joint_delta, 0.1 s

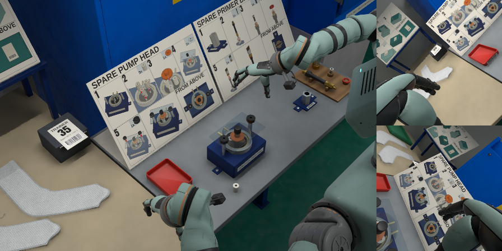R joints 103 64 -67 122 93 -85 88, 489 -72 233, 17 3 -99, 90 40 16, 81, tips 13 -10 103, 20 89 104, 5 90 105. L joints -33 85 75 129 127 -103 61, 325 414 244, 0 0 -100, -100 0 0, 81, tips 13 10 103, 20 -89 104, 5 -90 105. Torso joints 228. Base. Camera -151 780 1160, 51 -48 -71, -70 -71 -3

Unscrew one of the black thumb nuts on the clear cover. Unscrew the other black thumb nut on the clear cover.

R492502504502578425575500t500500500i500500500m500500500
